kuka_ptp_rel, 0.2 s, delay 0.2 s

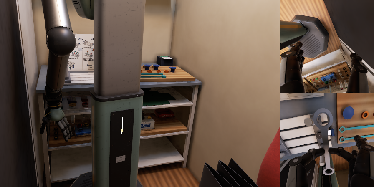R joints 95 36 -116 106 -72 -2 -94, 479 -209 1014, -2 -8 -100, -29 -95 8, 8, tips 0 -15 130, 23 78 145, 0 10 130, -23 78 145. L joints -49 1 0 96 0 -48 -131, 75 251 671, 0 2 -100, 66 75 2, 126, tips 0 76 145, 23 -74 147, 0 -74 147, -23 -74 147. Torso joints 906. Base. Camera -1014 407 1301, 81 -47 -35, -48 -87 6

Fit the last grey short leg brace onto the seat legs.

R: PTP_REL {A1 -0.50, A2 -0.87, A3 -0.07, A4 -0.89, A5 0.20, A6 -0.15, A7 -0.35}
R: GRIP(0.0)
L: PTP_REL {A1 0.02, A2 0.00, A3 0.08, A4 -0.05, A5 -0.14, A6 0.03, A7 0.05}
